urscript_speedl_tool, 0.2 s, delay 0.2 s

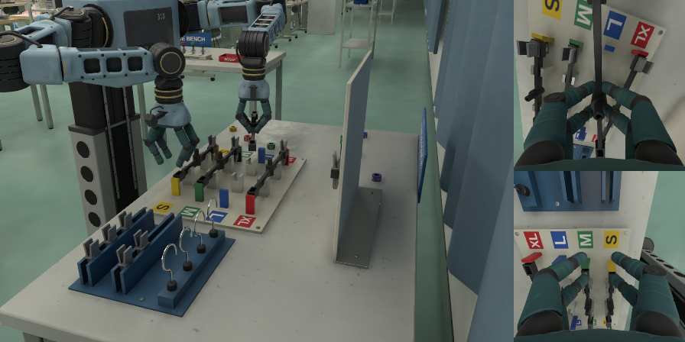R -191 388 960, -1 100 1, -95 -1 32, 32, tips 19 -24 131, 19 24 131, -19 23 131, -19 -23 131. L -8 384 1175, 0 100 1, 100 0 -5, 2, tips 19 8 130, 19 -10 130, -19 -9 130, -19 9 129. Base. Camera 523, 0 40 92, 100 0 0

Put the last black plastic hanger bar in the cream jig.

speedl(in_tool([0.231, 0.029, 0.010, 0.00, 0.00, 0.00]), a=5) # right
rq_move(183) # right
set_thumb([0.000, 0.000, 0.000]) # right
set_index([0.000, 0.000, 0.000]) # right
set_middle([0.000, 0.000, 0.000]) # right
set_ring([0.000, 0.000, 0.000]) # right
speedl(in_tool([-0.112, -0.014, 0.109, 0.01, 0.00, 0.42]), a=5) # left
rq_move(255) # left
set_thumb([0.000, 0.000, 0.000]) # left
set_index([0.000, 0.000, 0.000]) # left
set_middle([0.000, 0.000, 0.000]) # left
set_ring([0.000, 0.000, 0.000]) # left
set_base([0.000, 0.000, 0.00])
